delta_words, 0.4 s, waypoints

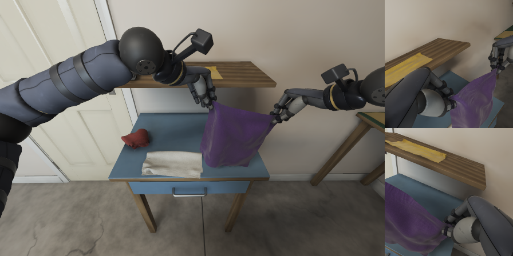R 250 257 375, -40 91 12, -8 -16 98, 0, tips 14 40 125, 22 52 126, 4 50 125, -12 47 121, -28 49 109. L 53 202 371, 44 90 2, -38 21 -90, 0, tips 14 -38 125, 21 -51 126, 4 -47 125, -13 -47 122, -27 -49 109. Base. Head 0 38. Camera 1330, 0 62 79, 100 0 0

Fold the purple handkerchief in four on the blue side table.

R right 20 up 2 near 24 tipaway 3 cw 4 tipright 14 open 1t502514495i499489497m500497499r500500500l500500500 L right 11 down 38 near 20 ccw 11 tipright 1t502484495i499509496m500504498r500500500l500500500 B500500500 E500500
